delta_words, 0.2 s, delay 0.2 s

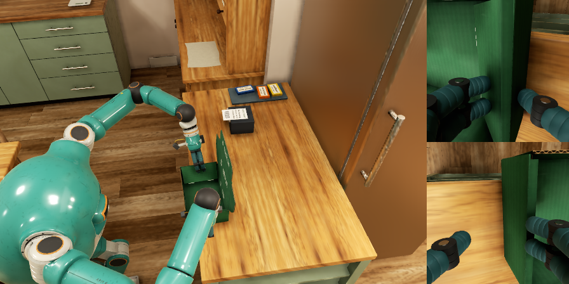R -48 969 583, -4 96 29, -17 -29 94, 50, tips 0 -34 145, 12 33 147, -12 33 147. L -80 983 837, 20 89 -41, -9 43 90, 23, tips 0 27 145, 12 -14 146, -12 -13 146. Base. Camera 1898, -2 71 71, 100 3 0

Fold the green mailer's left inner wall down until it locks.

R right 1 down 10 tipnear 1 close 1t500500500i500498501m500501500 L right 2 down 8 tipaway 4 ccw 1 tipleft 1 close 1t500500501i500502500m500501501 B500500500
